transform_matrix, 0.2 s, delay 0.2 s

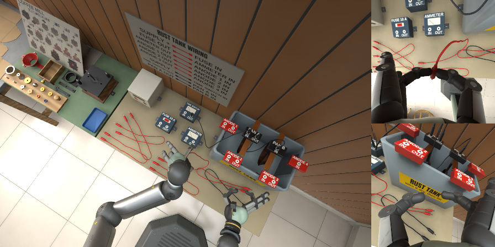R 585 -52 991, 90 9 -43, 30 -84 45, 30, tips 0 -25 129, 23 103 129, 0 23 131, -23 100 132. L 568 239 981, 27 16 -95, -10 -98 -19, 6, tips 0 14 128, 23 -86 142, 0 -9 131, -23 -77 146. Base. Camera 487 158 1969, 23 14 -96, 51 -86 -1
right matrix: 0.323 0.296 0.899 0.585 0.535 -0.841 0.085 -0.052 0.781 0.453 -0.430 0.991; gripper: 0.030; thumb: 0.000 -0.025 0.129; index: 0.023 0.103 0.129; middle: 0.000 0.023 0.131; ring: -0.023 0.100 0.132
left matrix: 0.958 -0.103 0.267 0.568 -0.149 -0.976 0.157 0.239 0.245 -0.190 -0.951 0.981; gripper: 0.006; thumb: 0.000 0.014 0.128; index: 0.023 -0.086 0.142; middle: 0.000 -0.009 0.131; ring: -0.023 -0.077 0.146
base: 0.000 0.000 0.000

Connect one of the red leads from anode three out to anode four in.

right matrix: 0.322 0.296 0.899 0.585 0.535 -0.841 0.085 -0.052 0.781 0.454 -0.430 0.991; thumb: 0.000 -0.024 0.129; index: 0.023 0.103 0.128; ring: -0.023 0.103 0.128
left matrix: 0.908 0.059 0.414 0.568 0.027 -0.996 0.083 0.205 0.418 -0.064 -0.906 1.028; gripper: 0.000; thumb: 0.000 0.010 0.126; index: 0.023 -0.088 0.140; middle: 0.000 0.001 0.125; ring: -0.023 -0.078 0.145
